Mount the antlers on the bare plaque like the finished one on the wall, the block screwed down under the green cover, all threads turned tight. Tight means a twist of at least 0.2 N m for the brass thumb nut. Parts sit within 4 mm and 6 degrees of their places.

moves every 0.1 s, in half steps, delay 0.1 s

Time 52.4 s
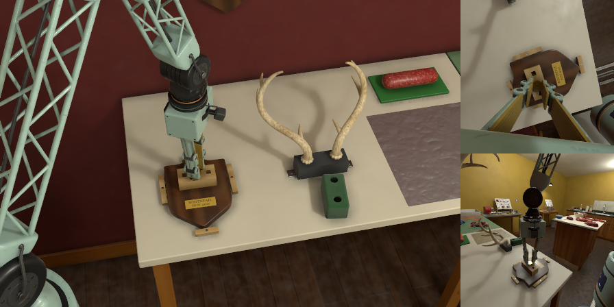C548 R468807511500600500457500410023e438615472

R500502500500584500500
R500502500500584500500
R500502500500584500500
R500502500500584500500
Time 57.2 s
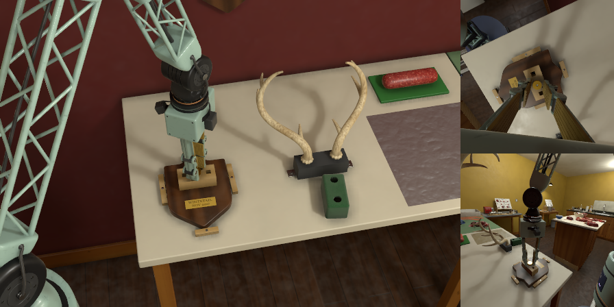C548 R468807511499600500519500598034e439615472

R500500500500414500500
R500500500500424500500
R500500500500456500500
hold
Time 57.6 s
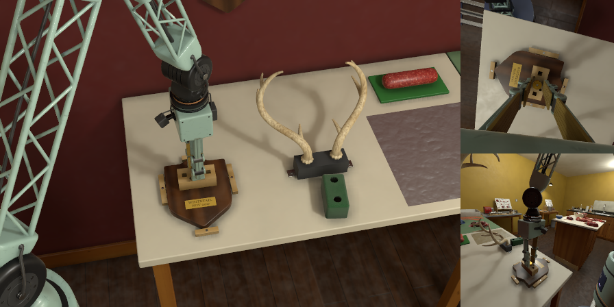C548 R468807511499600500463500593034e439615472

R500500500500500500500
hold
R500500500500500500466
R500500500500502500500
R500500500500514500500
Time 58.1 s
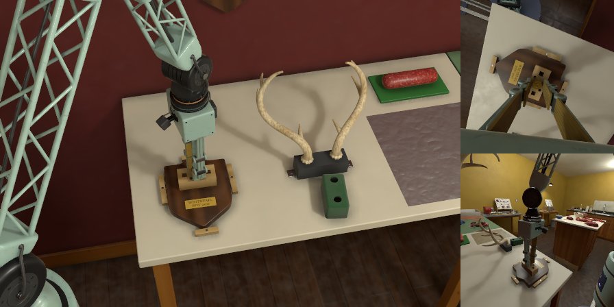C548 R468807511499600500462500592027e439615472

R500500500500546500500
R500500500500574500500
R500500500500586500500
R500500500500586500500
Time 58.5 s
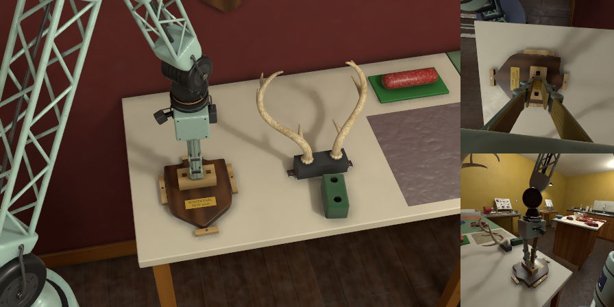C548 R468807511499600500505500600023e439615472

R500500500500584500500
R500500500500582500500
R500500500500584500500
R500500500500584500500
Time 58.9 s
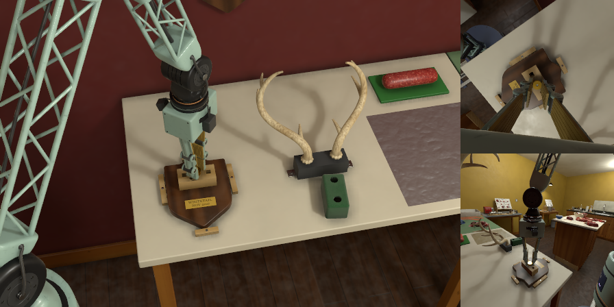C548 R468807511500600500561500579023e439615472

R500500500500584500500
R500500500500584500500
R500500500500584500500
R500500500500584500500
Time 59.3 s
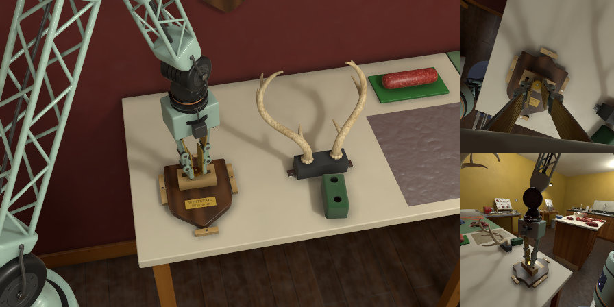C548 R468807511500600500595500530023e439615472

R500500500500584500500
R500500500500584500500
R500500500500582500500
R500500500500582500500
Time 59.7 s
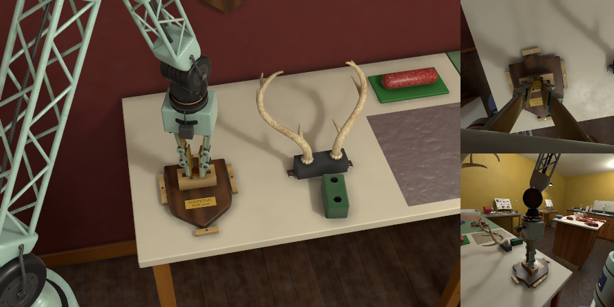C548 R468807511500600500596500470023e439615472

R500500500500584500500
R500500500500582500500
R500500500500568500500
R500500500502556501500
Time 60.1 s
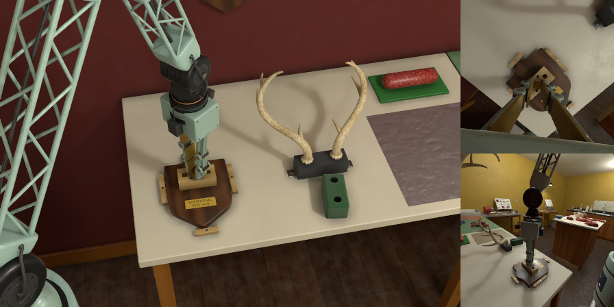C548 R468807511500600500565500424023e438615472

R500500500500548500500
R500500500500548500500
R500500500500548500500
R500500500500548500500
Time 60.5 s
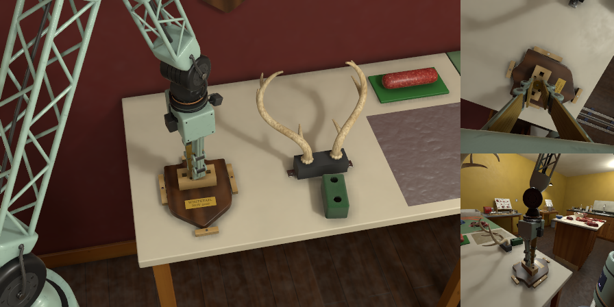C548 R468807511500600500534500406023e439615472

R500500500500548500500
R500500500500548500500
R500500500500548500500
R500500500500548500500
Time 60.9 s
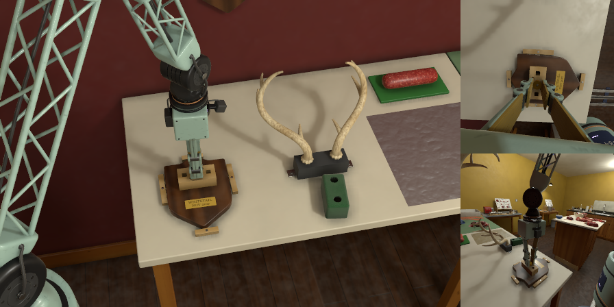C548 R468807511500600500500500400023e439615472

R500500500500548500500
R498500499500546500500
R498500499500536500500
R498500499500524500500
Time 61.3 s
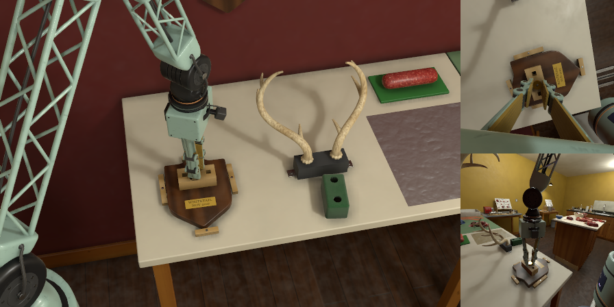C548 R468807511500600500470500405023e438615472

R500500500500498500500
R500500500500490500500
hold
hold
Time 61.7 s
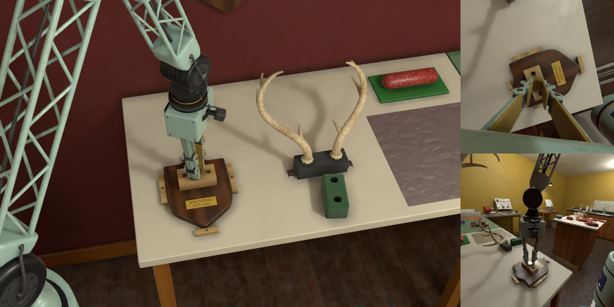C548 R468807511500600500471500404023e438615472

hold
R500500500500518500500
R500500500500538500500
R500500500500550500500
R500500500500550500500
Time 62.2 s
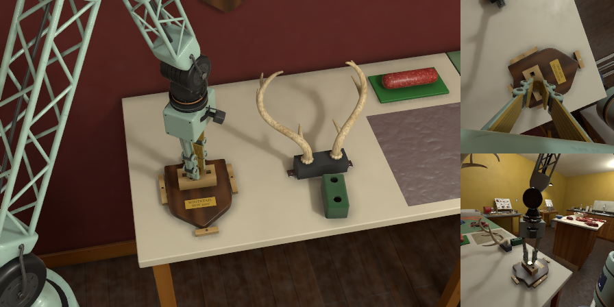C548 R468807511500600500452500412023e438616472

R500500500500532500500
R500500500500514500500
hold
hold
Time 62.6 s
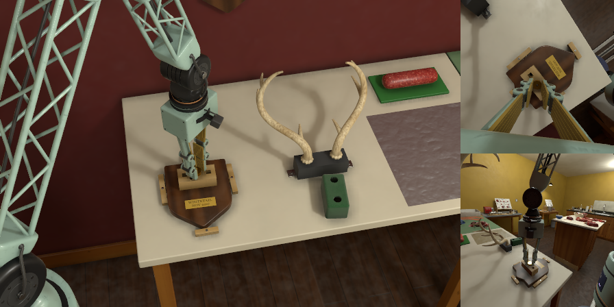C548 R468807511500600499441500419023e438616472

R500500500500532500500
R500500500500556500500
R500500500500546500500
hold
